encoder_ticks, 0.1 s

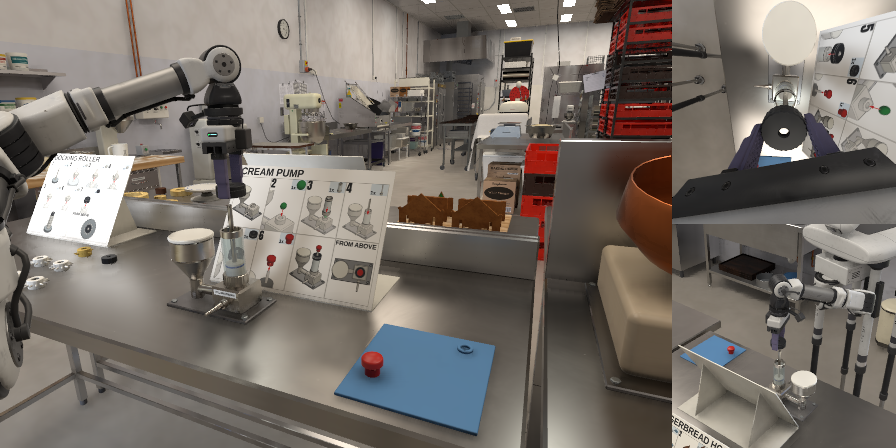R joints -72 112 72 86 67 108 -143, 702 207 256, 0 -1 -100, 86 52 0, 56. Torso joints 630. Camera 219 -473 405, 73 63 -27, 65 -76 -3
1232,3327,2873,3029,2814,3272,423,56,630

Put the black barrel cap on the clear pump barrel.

1224,3321,2879,3026,2821,3268,433,51,630
